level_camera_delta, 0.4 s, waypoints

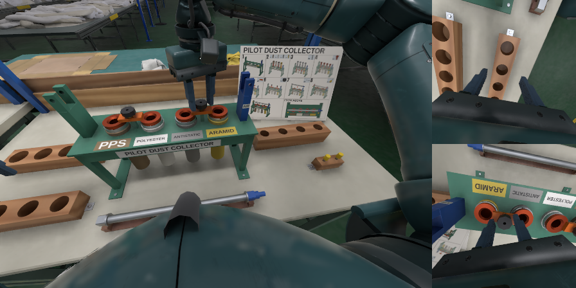R -37 199 317, 0 100 0, -85 0 -53, 39. L -472 287 132, 0 100 1, 16 1 -99, 70. Base. Head -10 48. Camera 451, 0 75 67, 100 0 0

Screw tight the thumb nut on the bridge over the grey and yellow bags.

R500500500500500500482 L500500500499500500500 B500500500
